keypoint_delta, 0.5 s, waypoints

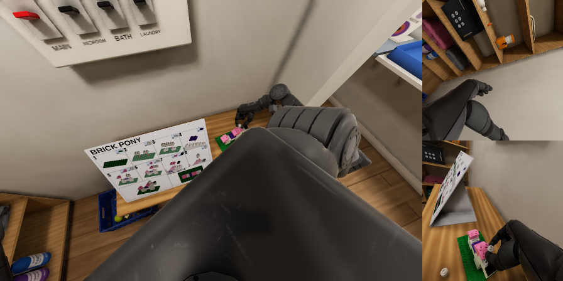R 146 589 400, -20 93 -32, -93 -7 37, 3, tips 15 33 124, 16 58 126, 7 45 63, -10 43 56, -22 41 51. L -633 308 78, -52 -14 84, 81 -40 44, 96, tips 15 12 123, 21 -106 124, 4 -106 125, -13 -107 122, -28 -104 102. Base. Head -44 62. Camera 1437, 0 88 47, 100 0 0

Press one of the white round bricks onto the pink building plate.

R500501500507501497495501502t500494500i500507500m500500501r500500500l501499500 L500500500500500501500500501 B500500500 E501500
